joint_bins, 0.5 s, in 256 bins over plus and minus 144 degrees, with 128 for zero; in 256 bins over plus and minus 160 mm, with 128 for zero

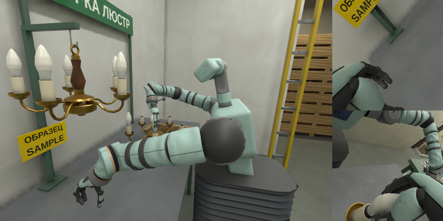R joints 109 44 -66 96 149 -84 -17, 433 43 213, 0 0 -100, -44 90 0, 33, tips 13 16 105, 20 62 106, 6 62 106. L joints 46 114 -50 107 104 -37 30, 498 482 86, 0 -1 -100, -100 0 0, 45, tips 12 -10 104, 20 -68 105, 6 -68 105. Torso joints 154. Base. Camera 162 852 498, 25 -94 -24, -97 -26 2

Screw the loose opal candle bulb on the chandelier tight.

132 135 122 140 110 145 153 42 129 142 124 127 122 126 127 121 125 128 128 128 128 128 128 128 143 128 128 128 128 128 128 128 128 128 128 128 128 128
